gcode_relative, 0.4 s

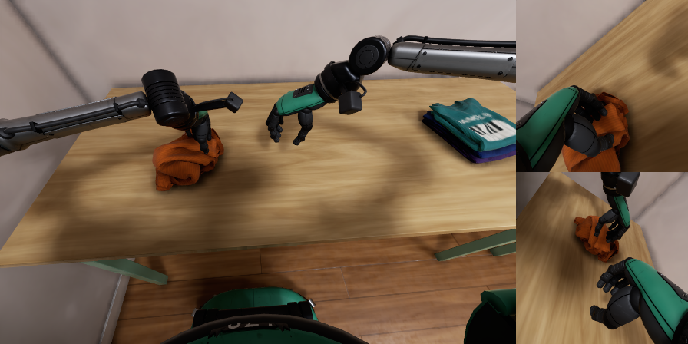R 478 -102 140, 0 0 -100, 36 93 0, 32, tips 15 23 124, 21 70 125, 4 70 126, -12 71 122, -28 72 110. L 516 105 100, -1 -1 -100, -100 -6 1, 32, tips 15 -23 124, 21 -70 126, 4 -70 125, -12 -71 121, -28 -72 109. Base. Camera 142 -6 466, 59 -5 -81, -7 -100 1

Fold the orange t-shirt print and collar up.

T2 G91 G1 X-1.3 Y-2.0 Z-22.5 A0.0 B0.0 C0.0 S31.9
